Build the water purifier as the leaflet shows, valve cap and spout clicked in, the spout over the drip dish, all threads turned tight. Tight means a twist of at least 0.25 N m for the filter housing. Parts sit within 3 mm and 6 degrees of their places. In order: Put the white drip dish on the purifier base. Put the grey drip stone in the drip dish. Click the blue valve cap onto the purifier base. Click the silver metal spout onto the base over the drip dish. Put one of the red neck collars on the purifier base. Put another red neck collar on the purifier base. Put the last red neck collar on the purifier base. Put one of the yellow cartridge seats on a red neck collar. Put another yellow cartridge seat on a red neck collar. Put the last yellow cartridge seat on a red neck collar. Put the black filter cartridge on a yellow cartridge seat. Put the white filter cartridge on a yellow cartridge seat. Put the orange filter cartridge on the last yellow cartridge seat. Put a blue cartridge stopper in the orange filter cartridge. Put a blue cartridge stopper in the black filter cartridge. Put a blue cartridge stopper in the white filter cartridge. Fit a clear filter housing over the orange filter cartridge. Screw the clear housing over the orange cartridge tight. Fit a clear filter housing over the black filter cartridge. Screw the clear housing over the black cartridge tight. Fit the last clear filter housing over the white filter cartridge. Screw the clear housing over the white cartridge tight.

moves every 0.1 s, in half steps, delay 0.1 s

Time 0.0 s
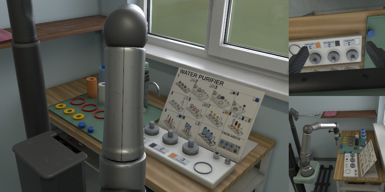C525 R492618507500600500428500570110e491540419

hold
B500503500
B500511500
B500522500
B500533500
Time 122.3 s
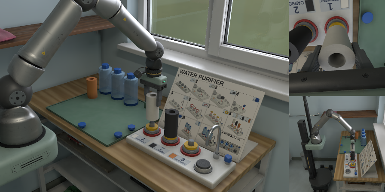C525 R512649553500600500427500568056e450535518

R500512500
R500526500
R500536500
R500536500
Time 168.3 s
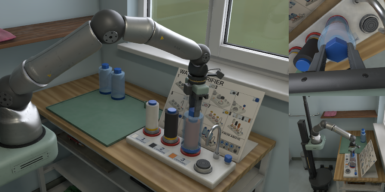C525 R550642517500600500518500402037e474551480

R500500500500608500500
R498500501500608500500
R498500501501608502500
R498500501501608502500
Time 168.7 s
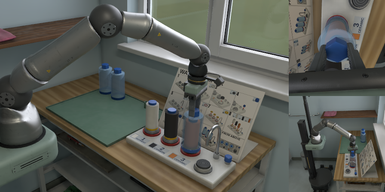C525 R550642517500600500439500421037e473548486

R498500501501608502500
R498500501501608502500
R498500501501610502500
R499500503503610501500
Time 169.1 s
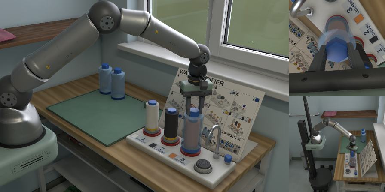C525 R550642517500600500400500502037e471547494

R499500503502608499500
R499500503502608499500
R501500502502608499500
R501500502502608499500
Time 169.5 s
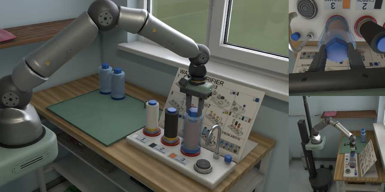C525 R550642517500600500427500569037e469546499

R501500502502608499500
R501500502502608499500
R501500502502610499500
R501500502502610499500
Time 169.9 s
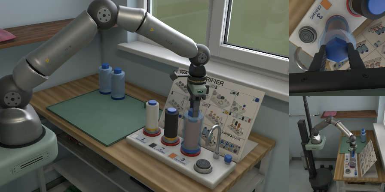C525 R550642517500600500502500600037e468547505

R501500502502608499500
R501500502502608499500
R503500501502608499500
R503500501502608499500
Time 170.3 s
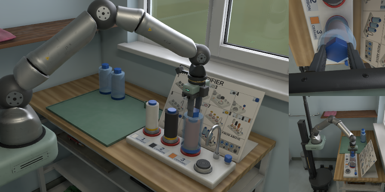C525 R550642517500600500576500565037e467548512

R503500501499608498500
R503500501499608498500
R502500499499610498500
R502500499500610500500
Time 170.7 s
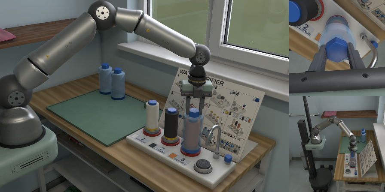C525 R550642517500600500599500488037e466551518

R502500499500608500500
R500500500500608500500
R500500500500602500500
R500500500500562500500
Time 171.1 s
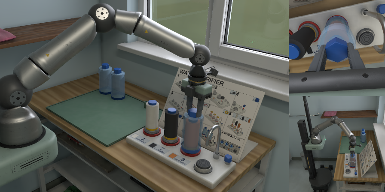C525 R550642517500600500549500413037e465555525

R500500500500520500500
hold
hold
R500500500500500500515
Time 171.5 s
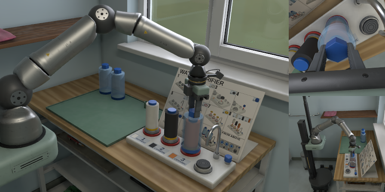C525 R550642517500600500532500405037e465555526

hold
hold
hold
R500500500500476500500
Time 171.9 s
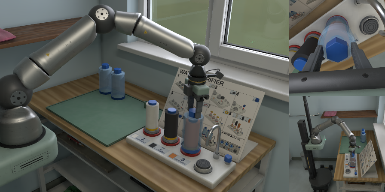C525 R550642517500600500532500405052e465555526

R500500500500430500500
R502500499500400500500
R502500499500392500500
R500498500499392498500
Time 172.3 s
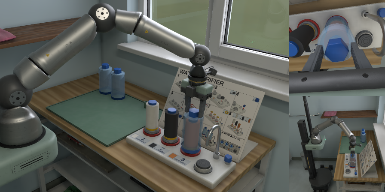C525 R551642517500600500578500437052e466553522

R498498501500392500500
R500500500500392500500
R500502500500392500500
R498500501500392500500
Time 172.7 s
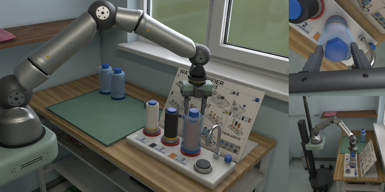C525 R551642517500600500599500515052e466550516

R500498500500392500500
R500500500500392500500
R500500500500392500500
R499500498500390500500
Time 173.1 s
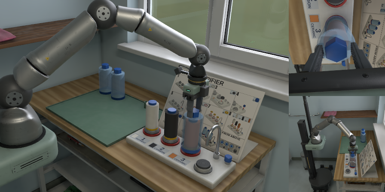C525 R550642517500600500555500584052e467548510

R499500498500390500500
R500500500500392500500
R501500502500392500500
R500500500500392500500
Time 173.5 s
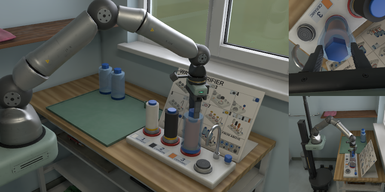C525 R550642517500600500464500593052e469547502

R499500498500392500500
R499500498500392500500
R500500500499392498500
R500502500499392498500
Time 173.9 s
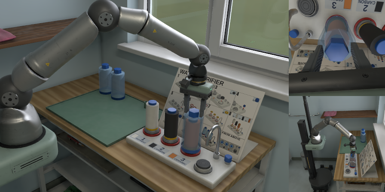C525 R550642517500600500407500536052e470547495

R500500500500392500500
R500500500500392500500
R500500500500390500500
R498500501500390500500
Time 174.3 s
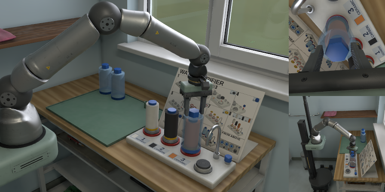C525 R550642517500600500411500455052e472548489

R500500500500392500500
R500500500500392500500
R500502500500392500500
R500502500500392500500
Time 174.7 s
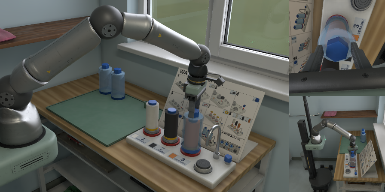C525 R550642517500600500474500404052e474550483

R500500500500392500500
R500500500500416500500
R500500500500460500500
hold
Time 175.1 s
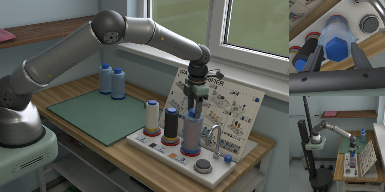C525 R550642517500600500531500405052e475551479

hold
R500500500500502500460
R500500500500500500460
R500500500500500500463
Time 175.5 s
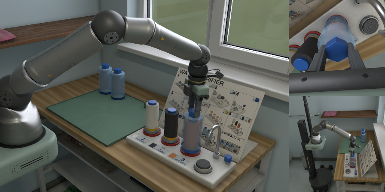C525 R550642517500600500532500405037e475552479

hold
R500500500500526500500
R500500500500570500500
R500500500500598500500
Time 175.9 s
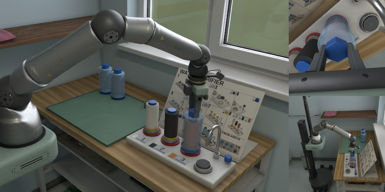C525 R550642517500600500507500400037e474551481

R500500500500608500500
R500500500500608500500
R500500500500608500500
R500500500500608500500
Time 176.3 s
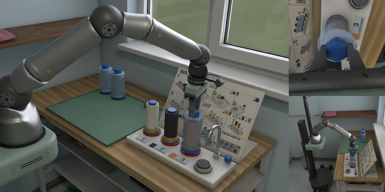C525 R550642517500600500439500420037e473549485

R500500500500608500500
R500500500500610500500
R500500500500610500500
R500500500500608500500
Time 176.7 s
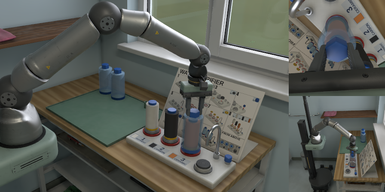C525 R550643517500600500400500492037e472547492

R500500500500608500500
R500500500500608500500
R500500500500608500500
R500500500500608500500
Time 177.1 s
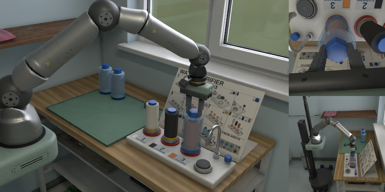C525 R550643517500600500427500569037e470547498

R500500500500608500500
R500500500500608500500
R500500500500610500500
R500500500500610500500
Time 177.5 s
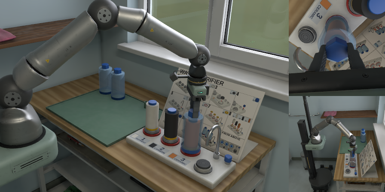C525 R550643517500600500513500599037e468547506

R500500500500608500500
R500500500500608500500
R500500500500608500500
R500500500500608500500
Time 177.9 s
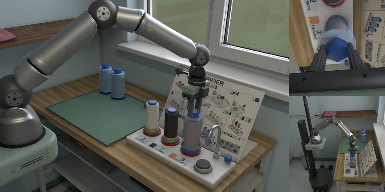C525 R550643517500600500582500557037e467549513

R500500500500608500500
R500500500500608500500
R500500500502608499500
R500500500502608499500
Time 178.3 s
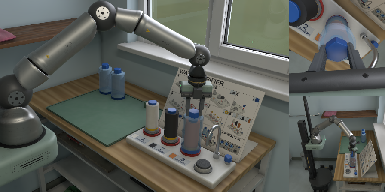C525 R550643517500600500599500487037e466551518

R500500500500610500500
R501500502500610500500
R500500500500608500500
R500500500500582500500
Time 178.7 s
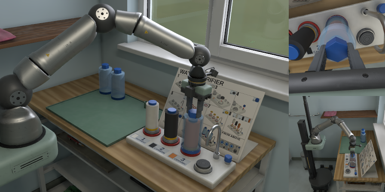C525 R550643517500600500548500412037e465555525

R500500500500540500500
hold
hold
R500500500500500500515
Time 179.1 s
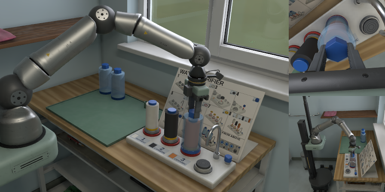C525 R550643517500600500532500405037e465555526

hold
hold
hold
R500500500500492500500
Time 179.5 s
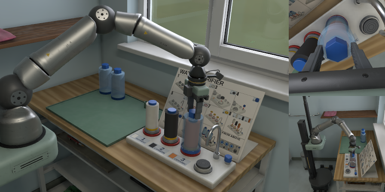C525 R550643517500600500532500405052e465555526

R500500500500452500500
R500500500500412500500
R500500500500396500500
R500500500500392500500
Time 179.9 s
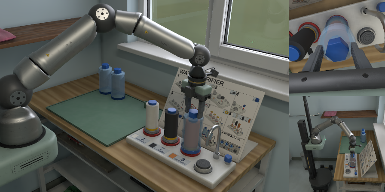C525 R550643517500600500570500429052e465554524

R500498500500390500500
R500500500500392500500
R500500500500392500500
R500500500500392500500
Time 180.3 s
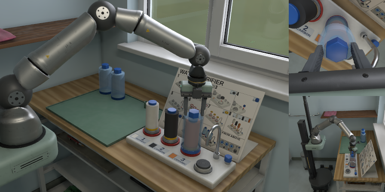C525 R550643517500600500600500505052e466551518

R500500500500392500500
R500500500500390500500
R500500500500390500500
R500500500500392500500
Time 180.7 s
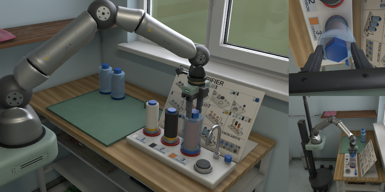C525 R550643517500600500555500584052e468548510

R500500500500392500500
R500500500500392500500
R500500500500392500500
R500500500500392500500
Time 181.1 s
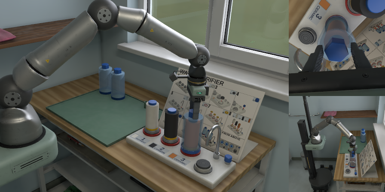C525 R550643517500600500485500599052e469547505

R500500500500392500500
R500500500500392500500
R500500500500392500500
R500500500500392500500
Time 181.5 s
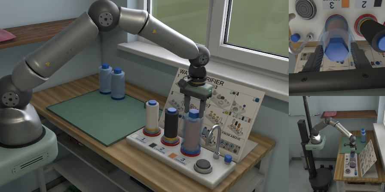C525 R550643517500600501411500546052e470547496

R500500500500390500500
R500500500499392498500
R500500500499392498500
R500500500500392500500
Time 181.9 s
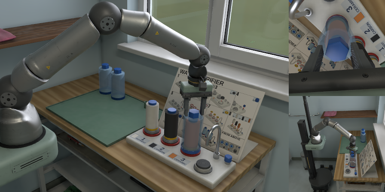C525 R550643517500600500407500464052e472548490

R500500500500392500500
R499500498500392500500
R499502498500392500500
R500502500500392500500
